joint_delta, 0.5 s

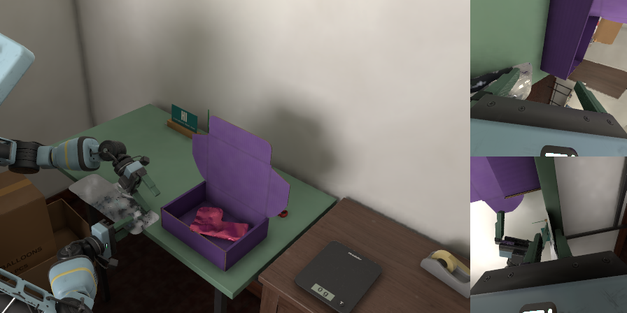R joints 75 28 -95 102 -51 -60 15, 544 -14 6, 92 38 -3, -2 -2 -100, 26. L joints 73 18 -42 82 -104 55 48, 624 1 64, 30 -81 -50, 13 -48 87, 109. Torso joints 375. Base. Camera 279 -1079 1000, 42 71 -56, 87 -48 5

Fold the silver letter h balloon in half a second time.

R500500501498499501501491 L499500499498499500498501
